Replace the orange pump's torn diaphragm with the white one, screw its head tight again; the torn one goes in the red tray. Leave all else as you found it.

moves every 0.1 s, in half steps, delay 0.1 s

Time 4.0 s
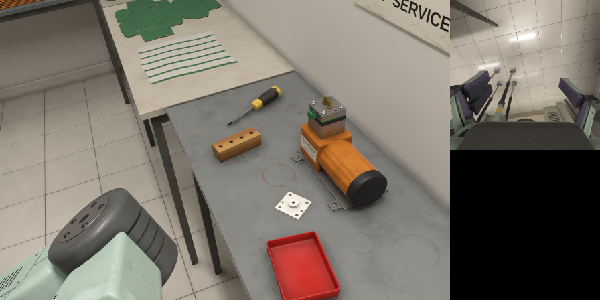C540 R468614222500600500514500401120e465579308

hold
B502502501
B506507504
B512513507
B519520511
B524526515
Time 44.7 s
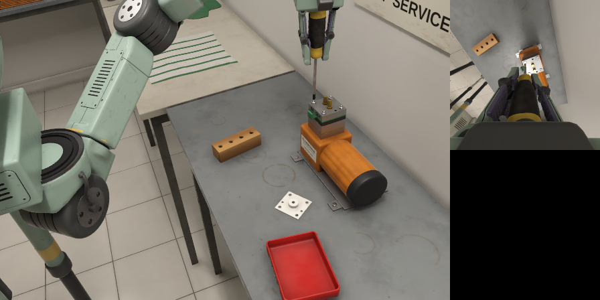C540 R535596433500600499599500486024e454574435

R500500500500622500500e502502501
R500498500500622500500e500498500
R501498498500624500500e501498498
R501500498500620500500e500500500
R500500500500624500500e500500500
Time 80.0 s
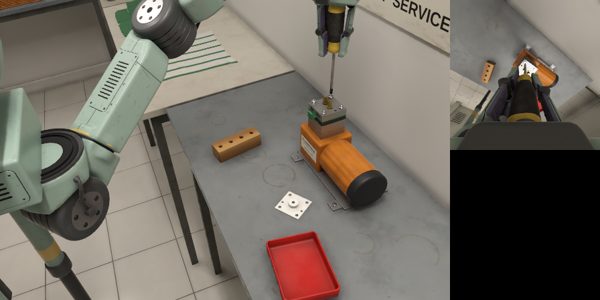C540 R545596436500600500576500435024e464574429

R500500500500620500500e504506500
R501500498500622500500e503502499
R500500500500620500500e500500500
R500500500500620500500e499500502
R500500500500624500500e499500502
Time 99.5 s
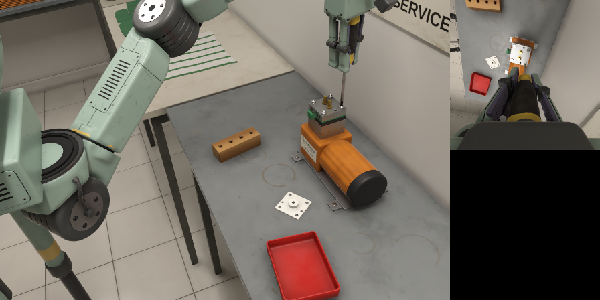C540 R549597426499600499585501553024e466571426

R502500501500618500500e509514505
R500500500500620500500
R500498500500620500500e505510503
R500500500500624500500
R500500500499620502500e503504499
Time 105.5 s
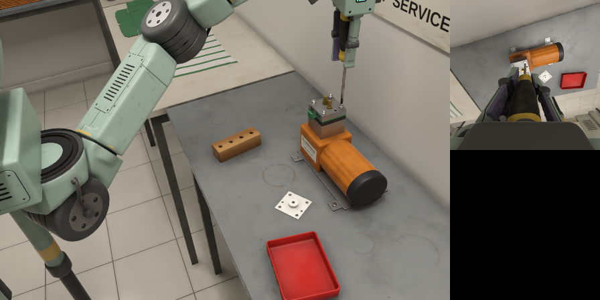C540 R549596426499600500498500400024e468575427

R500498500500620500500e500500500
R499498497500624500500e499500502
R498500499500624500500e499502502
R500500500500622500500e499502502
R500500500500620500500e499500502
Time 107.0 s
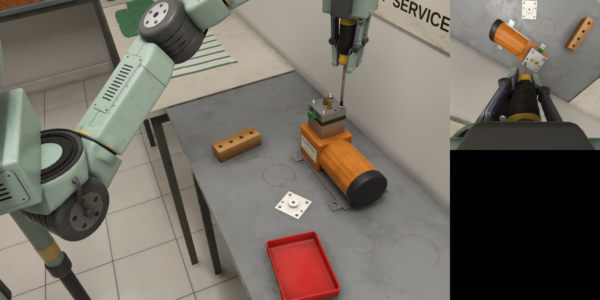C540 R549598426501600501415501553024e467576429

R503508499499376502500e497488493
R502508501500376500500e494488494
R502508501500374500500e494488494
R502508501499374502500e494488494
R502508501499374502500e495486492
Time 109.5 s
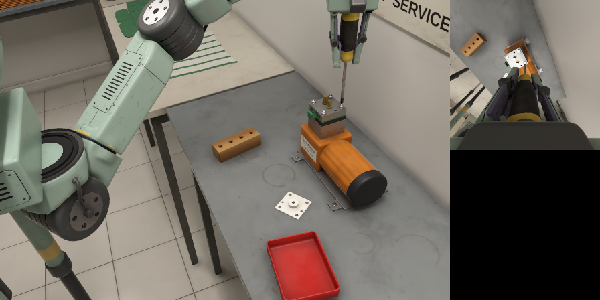C540 R549596426500600499597500476024e468574427

R501502498500622500500e500502500
R500500500500622500500e498498499
R500498500500622500500e501500498
R500500500500624500500e500500500
R501500498500624500500e500500500
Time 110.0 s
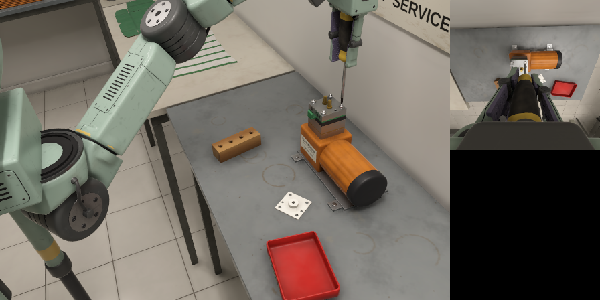C540 R549596426500600500521500402024e468575427

R500500500500624500500e500500500
R498500499500624500500e498502503
R500500500500622500500e499502502
R500498500500624500500e500500500
R500498500500622500500e500500500
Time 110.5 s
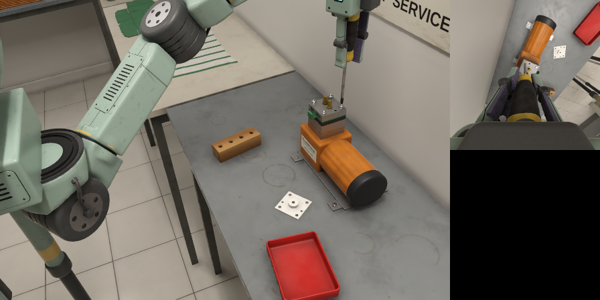C540 R549596426500600500421500439024e468575427

R498498499500620500500e499500502
R498500499500622500500e498502503
R500500500500624500500e499502502
R500500500500614500500e500500500
R500500500500574500500
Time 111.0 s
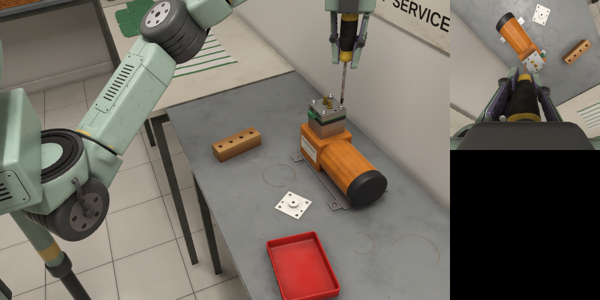C540 R549596426500600500411500545024e468576427

R499500502500528500500
hold
hold
R500510500500512500500
R501518498500518500500
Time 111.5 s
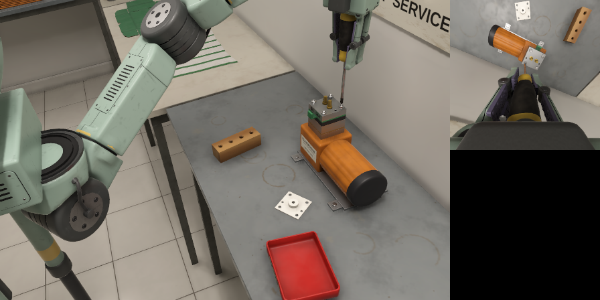C540 R549596426500600500430500572024e468576428

R500514500500492500500
R500510500500454500500e496494502
R502510501499416502500e494490499
R502510501499390502500e495490497
R503510499499378502500e496490495
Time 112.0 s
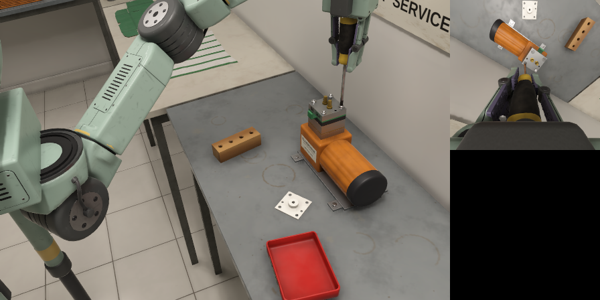C540 R549597426501600500415501552024e467575428

R503510499499374502500e496490495
R503510499500374500500e496490495
R502510501500374500500e494488494
R502510501499376502500e494488494
R502508501499376502500e494486494
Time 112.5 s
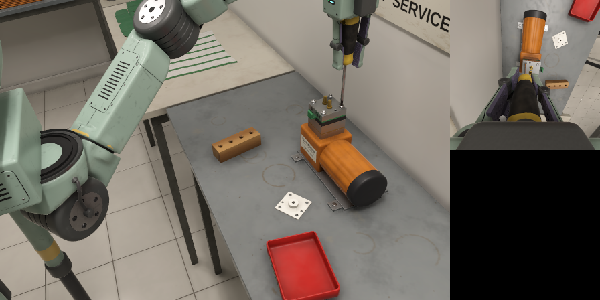C540 R549597426501600501415501447024e466572427

R500508500500376500500e499498502
R500508500500374500500
R502508501499374502500
R502508501499374502500e504506500
R500508500499378502500e502502501
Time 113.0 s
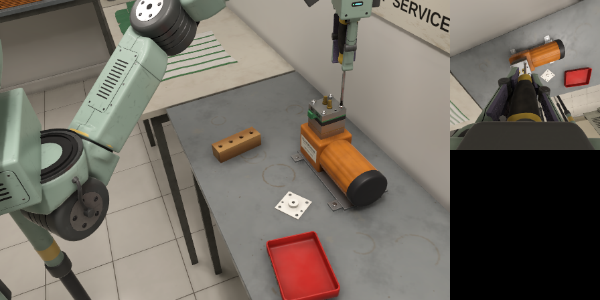C540 R549597426500600500511500401024e465570426

R500508500500374500500e499500502
R500508500499376502500e501504503
R500508500499374502500
R500508500499378502500e501504505
R500508500499376502500e500504504
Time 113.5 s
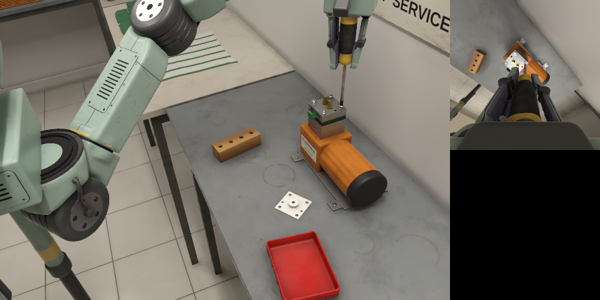C540 R549597426500600500594500467024e465570426

R500508500499376502500
R500506500499386502500e501506503
R501496498
R500488500499500502500
R500486500500562500500
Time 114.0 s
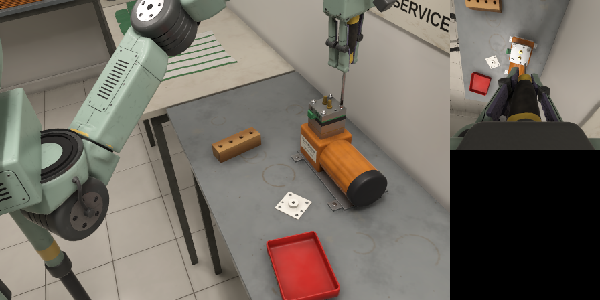C540 R549597426500600499583500556024e465571426

R500492500500602500500
R502500501500618500500e508512502
R500502500500622500500
R500500500500620500500
R501498498500620500500e506508501
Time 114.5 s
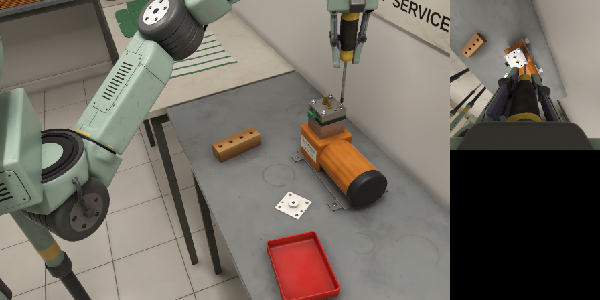C540 R549596426500600499597500474024e468574426

R501500498500622500500e503500499
R501500498500622500500e500500500
R500500500500620500500e500500500
R500500500500624500500e500500500
R500500500500622500500e500500500
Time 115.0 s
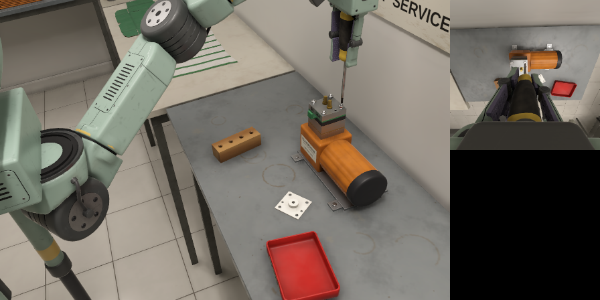C540 R549596426500600500520500402024e468575427

R500498500500624500500e500500500
R500500500500624500500e499500502
R498500499500620500500e499502502
R498500499500622500500e499502502
R500500500500624500500e499502502
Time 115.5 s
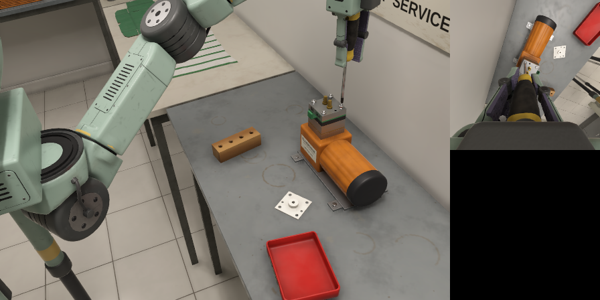C540 R549596426500600500421500439024e468575427

R500498500500620500500e499500502
R500498500500622500500e499500502
R500500500500624500500e499500502
R500502500500616500500e499502502
R500510500500584500500
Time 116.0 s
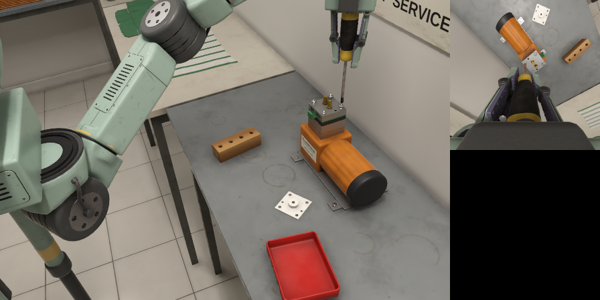C540 R549596426500600500411500546024e468575427

R500518500500546500500
R499514502500496500500
R500510500500454500500e493496503
R502510501499416502500e492492498
R502508501499388502500e496490495
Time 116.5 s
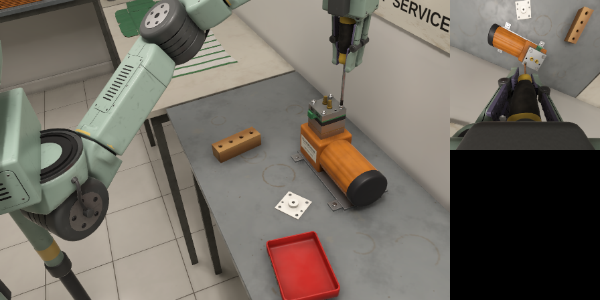C540 R549597426501600501425500566024e467576429

R502508501500378500500e495490497
R501508498500374500500e493488496
R502508501500376500500e494486494
R502508501499374502500e495486492
R502508501499374502500e497486493
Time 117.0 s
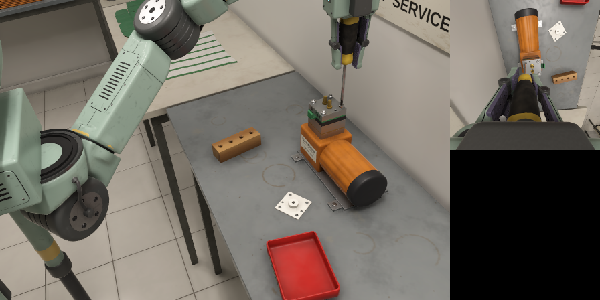C540 R549597426501600501405501468024e466573427

R501508498500376500500e496488495
R500508500500374500500e501502503
R502508501499374502500e502504501
R502508501499376502500
R502508501500376500500e501504503
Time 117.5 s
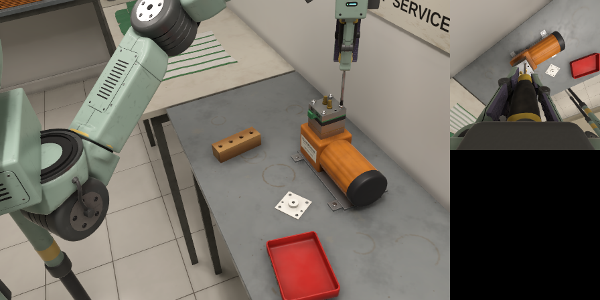C540 R549597426500600500489500401024e465570426

R500508500500376500500e502504504
R502508501499376502500e502504501
R502508501499376502500e501504503
R500508500500374500500e497498501
R500508500500374500500e498502503
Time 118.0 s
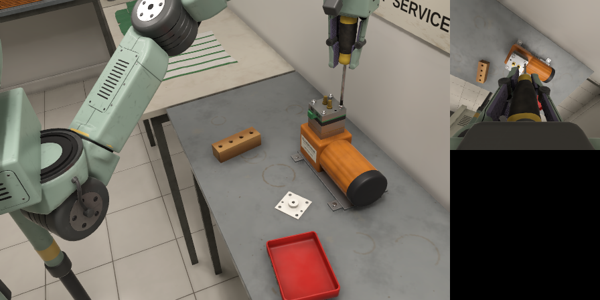C540 R549597426500600500584500446024e466570426

R500508500500372500500e498504503
R502508501499374502500e499500502
R502508501499384502500e500506504
R500508500500424500500e500506507
R500508500500470500500e500506504
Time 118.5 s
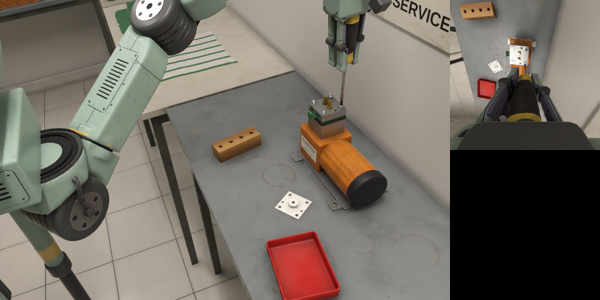C540 R549597426500600499586500551024e465570426

hold
hold
R502496501
R500486500499506502500
R499484497500546500500
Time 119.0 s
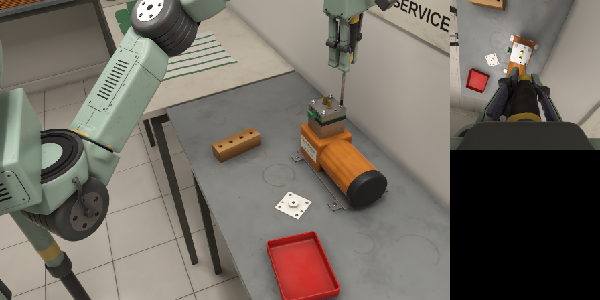C540 R549597426500600499579500561024e465571426

R497490498500590500500
R496498500500612500500e503510507
R494500499500616500500
R492500498500618500500e497508510
R490500497500618500500e497510510
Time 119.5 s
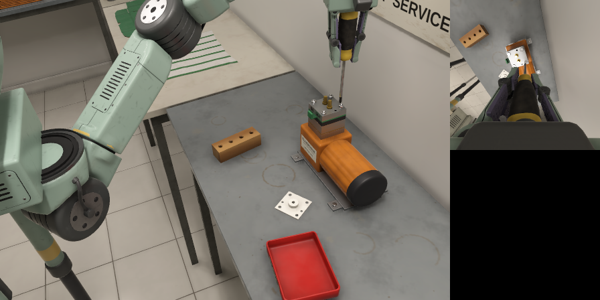C540 R548595426500600500600500490024e466573427

R490500497500618500500e495508509
R490500494499618502500e496506507
R489498495499616502500e493500508
R490500497500618500500e490500508
R490500497500614500500e491500506
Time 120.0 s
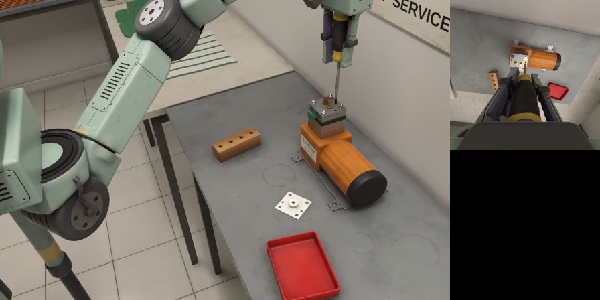C540 R545595425499600500538500408024e465574429

R491500495500616500500e492502505
R491500495500616500500e491502506
R490500497500616500500e490502508
R490500497499618502500e491502506
R489498495499618502500e491502506
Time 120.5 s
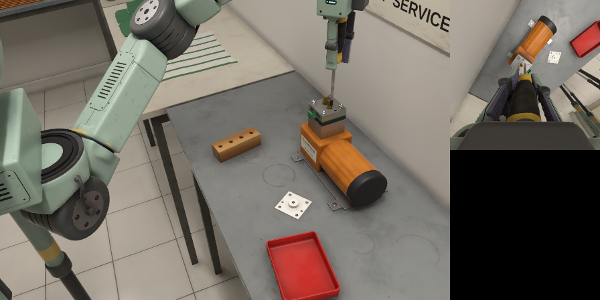C540 R543595424500600501438501421024e462575431

R489498495500616500500e489502507
R489498495500618500500e489502507
R490500497500618500500e490502508
R492502498500616500500e491502506
R494506499499616502500e496510507
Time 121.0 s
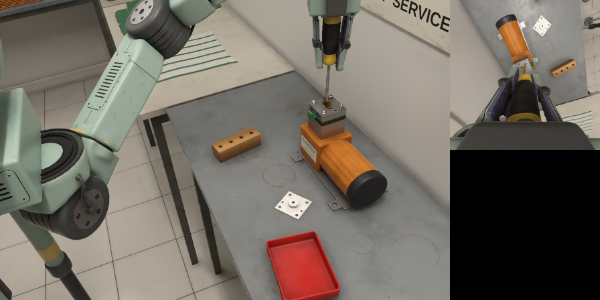C540 R540595423500600501402500518024e460575433

R496512500499610502500e495512509
R498518499500568500500
R500522500500522500500
R500514500500478500500
R502510501500446500500e493494500
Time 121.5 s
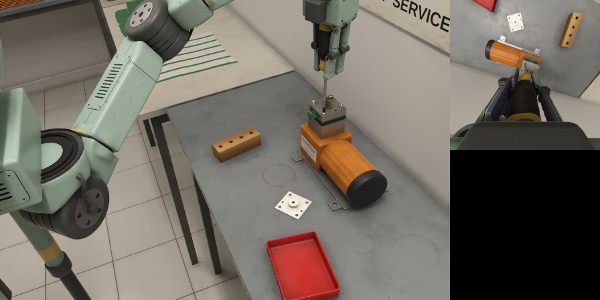C540 R539598423501600500438500578024e459578435

R502510501497414501500e490486497
R502510501499390502500e488482493
R503510499500378500500e488480493
R503510499500374500500e488478493
R502510501499376502500e494488494
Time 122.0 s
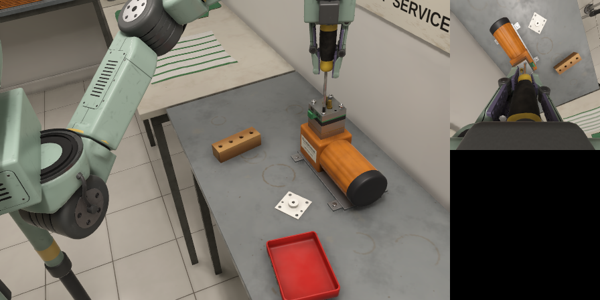C540 R539598422501600501401501511024e457573434

R502508501499376502500e499498497
R502508501500376500500
R502508501500376500500e501504503
R502508501500374500500
R502508501499376502500e502504501
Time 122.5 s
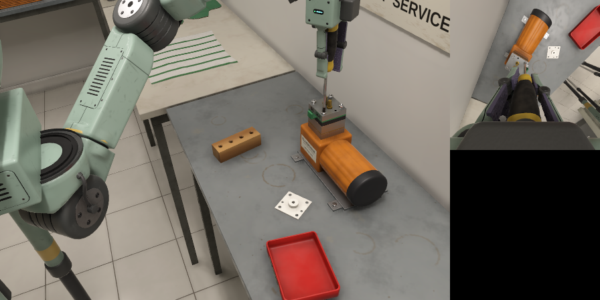C540 R539598423500600501447501415024e456571433

R502508501500374500500
R502508501500376500500e502508504
R501508503500376500500
R501508503498376499500e498504503
R499508502498376499500e498500503
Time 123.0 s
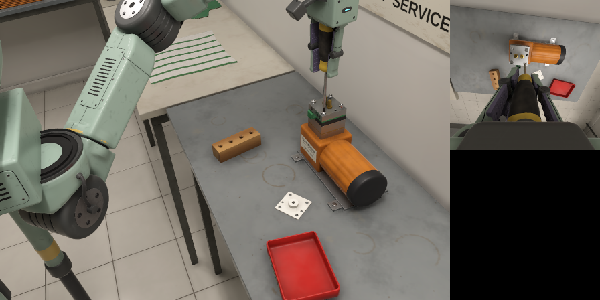C540 R539598423500600501553501415024e456571432

R500508500500374500500e500506504
R500508500499376502500e501504503
R500508500499376502500e497498501
R500508500499376502500e498502503
R500506500499388502500e497498501
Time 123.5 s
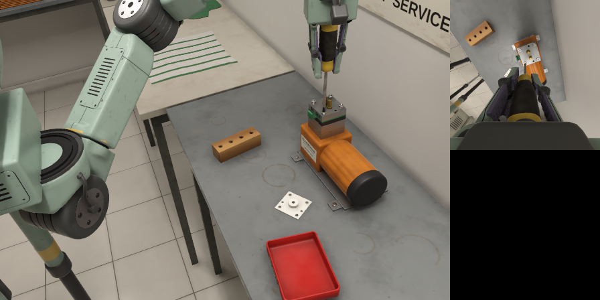C540 R539598423500600500599500511024e456571432

R500496500
R500488500499498502500
R501486498500560500500
R500492500500602500500e513518506
R501500503500618500500e512520507
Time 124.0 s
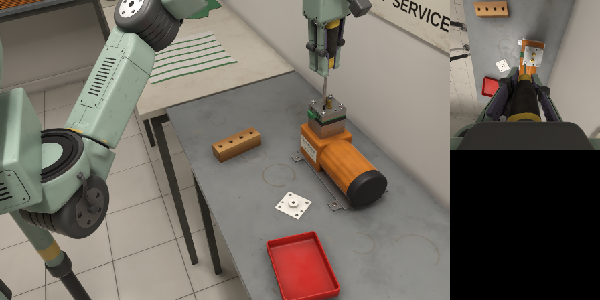C540 R539596423500600499592500539024e457571432

R502500501500622500500
R501500498500624500500e511520505
R501500498500622500500e506508501
R500500500500624500500e503502499
R500498500500624500500e500500500
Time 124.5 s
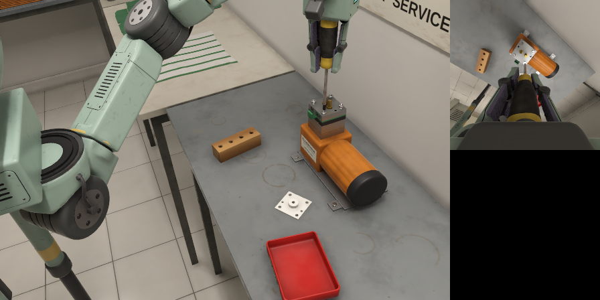C540 R539596423499600500577500436024e459576434

R500500500500622500500e500500500
R500500500500622500500e500500500
R500500500500620500500e500500500
R500500500500622500500e500500500
R500500500500622500500e499500502
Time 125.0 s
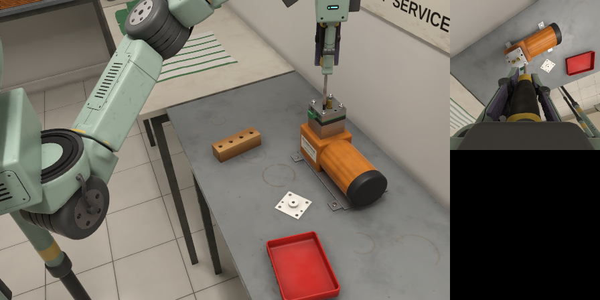C540 R539596423500600500475500403024e460576434

R500500500500622500500e499502502
R498498499500620500500e499502502
R498500499500622500500e499502502
R500500500500622500500e499502502
R500500500500624500500e499502502
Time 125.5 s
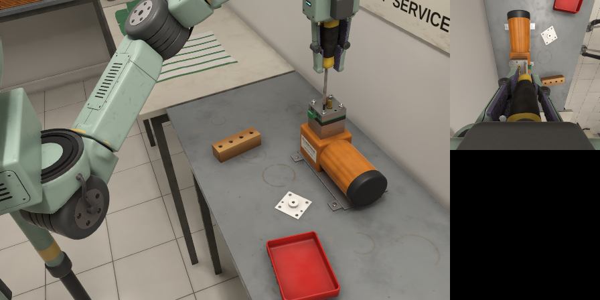C540 R539596423500600501402500479024e459576434

R500500500500622500500e500500500
R500500500500614500500e500500500
R500498500500574500500
R498498499500530500500
hold
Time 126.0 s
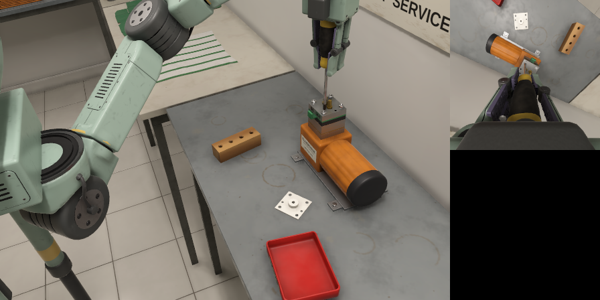C540 R539596423501600500428500570024e459577434

R500500500
R500502500500502500500
R500510500500512500500
R500518500500518500500
R502514501500492500500e495502504
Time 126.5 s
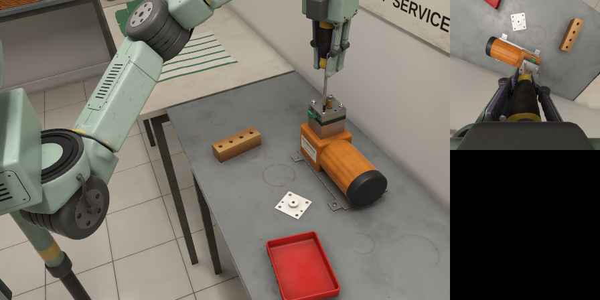C540 R539597423501600500433500574024e459578435

R502510501500454500500e493492500
R502510501499416502500e490486497
R502510501499390502500e490482494
R502510501500380500500e488480493
R502508501500378500500e489480491
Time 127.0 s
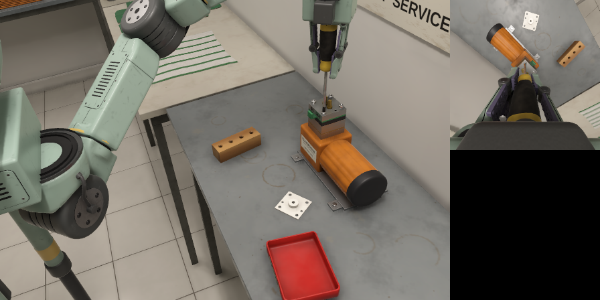C540 R539598423501600500405500532024e458575434

R502508501500378500500e490478489
R502508501500378500500e497494498
R502508501500376500500
R502508501499374502500e503506502
R502508501500374500500e502502501
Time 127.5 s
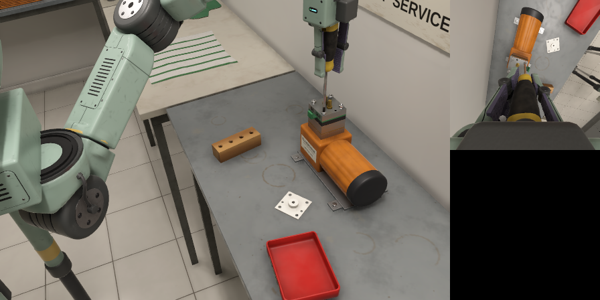C540 R539598423500600501428501430024e456571432

R502508501500376500500e501502503
R502508501500374500500e499502502
R502508501500376500500e498500499
R502508501500374500500e499502502
R501508503500378500500e498502503
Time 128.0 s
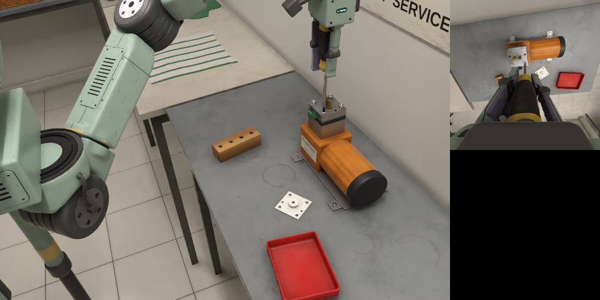C540 R539598423500600501533501406024e456571432

R499508502498374499500e501504505
R500508500500374500500e498504503
R500508500499376502500e500506504
R500508500499376502500
R500508500500376500500e498504503
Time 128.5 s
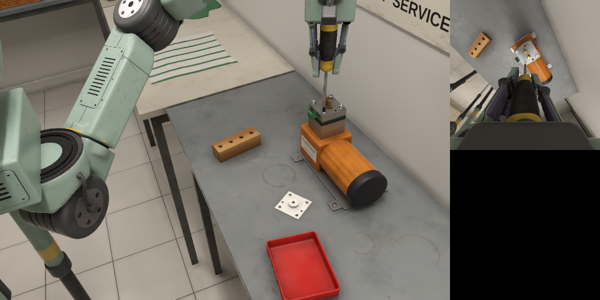C540 R539598423500600500599500488024e456571432

R500506500500384500500
R500496500
R502488501497500501500
R500486500500562500500
R500494500500602500500e513518506
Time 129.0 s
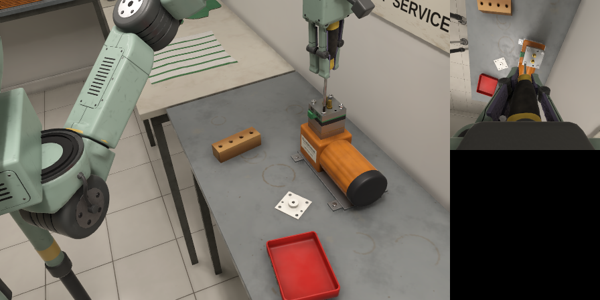C540 R539597423500600499585501553024e456570432

R500500500500618500500
R500500500500620500500e513520506
R500500500500622500500e512512503
R500498500500624500500e509506501
R500500500500624500500e503500499
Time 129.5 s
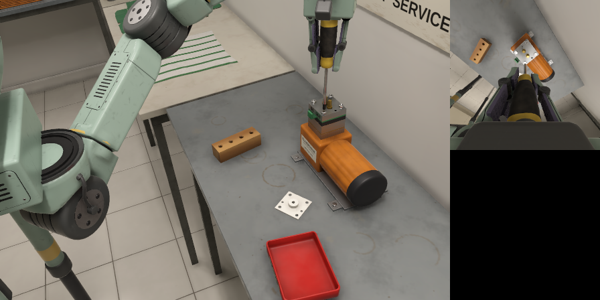C540 R539596423500600499589500455024e459575434

R500500500500620500500e501498498
R500500500500622500500e501498498
R501500498500624500500e500500500
R500500500500622500500e500500500
R500498500500624500500e500500500
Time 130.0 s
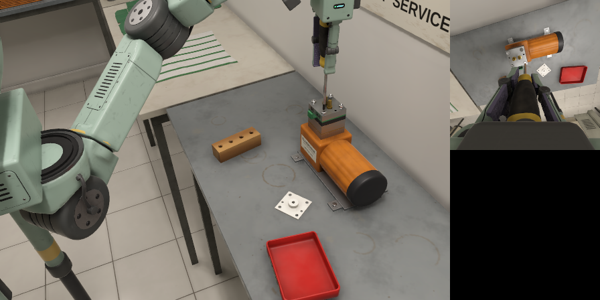C540 R539596423499600500499500400024e459576434

R500498500500624500500e499502502
R500500500500624500500e499502502
R500500500500622500500e499502502
R500500500500622500500e499502502
R498500499500624500500e499502502
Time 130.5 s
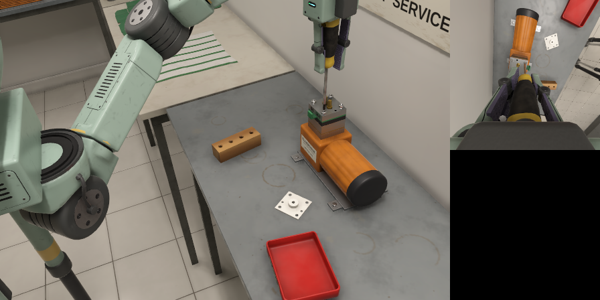C540 R539596423500600501409500458024e459576434

R500500500500622500500e499502502
R500500500500620500500e499500502
R500502500500616500500e499502502
R500510500500584500500
R500518500500548500500
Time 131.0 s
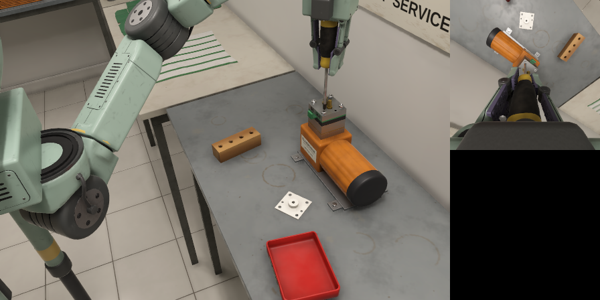C540 R539596423501600500421500562024e459576434

R500514500500496500500e494502506
R500510500500454500500e490492501
R502508501500416500500e490486497
R502508501500390500500e490482494
R502508501500378500500e488480493
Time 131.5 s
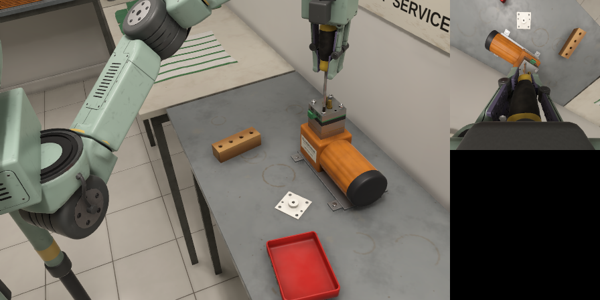C540 R539598423501600501415500552024e458576435

R502508501500374500500e489478491
R502508501500376500500e491480492
R502508501500376500500e498496499
R502508501500374500500e498496499
R502508501500374500500e502504501
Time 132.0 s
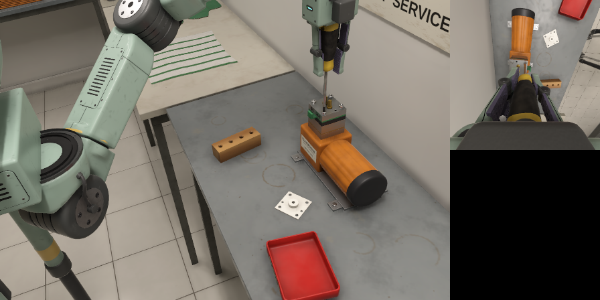C540 R539598423500600501415501448024e456571433

R502508501500376500500
R502508501500374500500e502504501
R502508501500372500500e499500502
R502508501500374500500e501504503
R501508503500374500500e501504503
